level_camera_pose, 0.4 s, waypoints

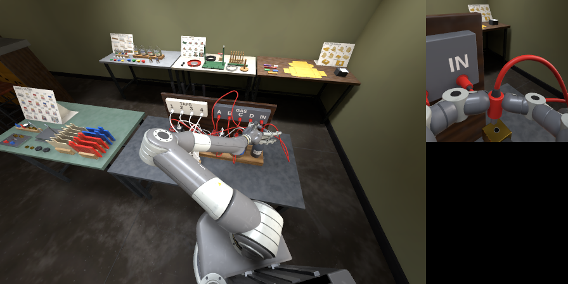R 317 632 630, 73 20 65, 66 3 -75, 11, tips 0 -20 157, 30 95 176, 0 14 159, -30 95 176. Base. Camera 1730, 0 77 64, 100 0 0
R579658408573520565566503425011t500500500i500500500m500500500r500500500 B500500500

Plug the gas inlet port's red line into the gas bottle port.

R585667412573510568568499427000t500513493i500499500m500480489
